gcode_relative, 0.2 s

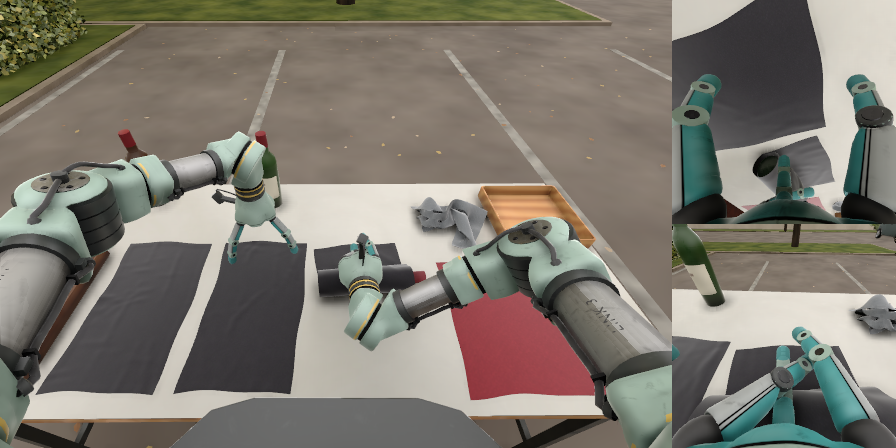R 603 -44 913, 97 6 -23, -6 -87 -48, 34, tips 0 34 130, 13 13 155, -21 11 156. L 620 179 899, 0 0 -100, 98 21 0, 142, tips 0 82 147, 71 -41 146, -71 -41 146. Base. Head 0 45. Camera 109 1 1472, 70 0 -71, 0 -100 0

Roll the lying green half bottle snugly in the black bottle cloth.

T1 G91 G1 X11.1 Y1.0 Z-1.2 A0.0 B0.0 C0.0 S33.2
T1 M100 (middle) 1.1 -1.1 0.0
